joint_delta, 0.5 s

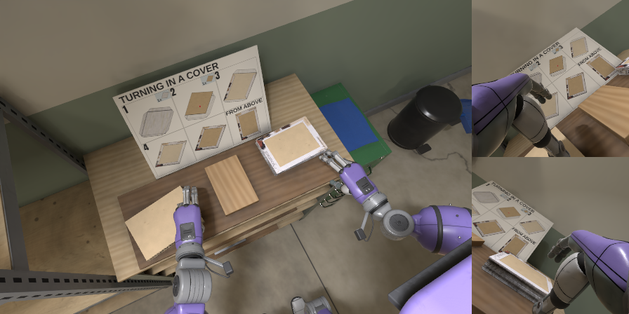R joints 25 68 -51 127 131 48 -77, 452 -216 104, 69 9 -72, 71 10 70, 80, tips 14 -1 125, 24 94 125, 6 94 125, -10 40 66. L joints 19 38 -16 123 11 -43 28, 503 182 114, 52 -12 -85, -82 20 -53, 92, tips 15 7 125, 23 -100 126, 7 -100 125, -10 -40 66. Torso joints 489. Base. Camera 287 151 900, 36 -16 -92, -41 -91 0

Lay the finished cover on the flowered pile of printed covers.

done
